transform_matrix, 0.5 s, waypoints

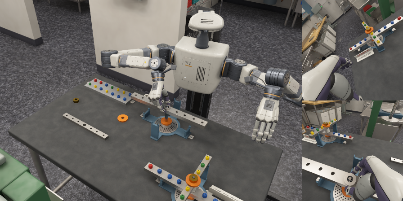R 483 -38 122, 2 51 -86, 99 -15 -7, 18, tips 15 23 124, 15 67 125, 7 45 62, -10 43 55, -22 42 51. L 558 383 213, 0 0 -100, -100 0 0, 96, tips 15 12 123, 21 -106 124, 4 -106 125, -13 -107 122, -28 -104 102. Base. Camera 1465 308 971, -73 -32 -61, -41 91 2
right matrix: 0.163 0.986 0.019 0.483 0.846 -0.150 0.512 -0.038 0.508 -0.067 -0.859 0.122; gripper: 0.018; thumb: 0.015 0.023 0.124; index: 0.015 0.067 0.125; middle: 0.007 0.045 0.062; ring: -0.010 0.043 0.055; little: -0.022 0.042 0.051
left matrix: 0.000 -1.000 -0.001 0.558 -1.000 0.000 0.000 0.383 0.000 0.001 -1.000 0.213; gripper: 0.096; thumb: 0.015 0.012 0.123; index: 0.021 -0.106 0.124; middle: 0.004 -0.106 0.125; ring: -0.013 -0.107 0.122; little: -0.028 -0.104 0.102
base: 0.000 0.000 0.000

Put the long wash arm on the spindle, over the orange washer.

right matrix: 0.163 0.986 0.019 0.483 0.846 -0.150 0.512 -0.038 0.508 -0.067 -0.858 0.058; gripper: 0.003; thumb: 0.021 0.062 0.107; index: 0.022 0.028 0.106
left matrix: 0.000 -1.000 0.000 0.557 -1.000 0.000 0.000 0.383 0.000 0.000 -1.000 0.213
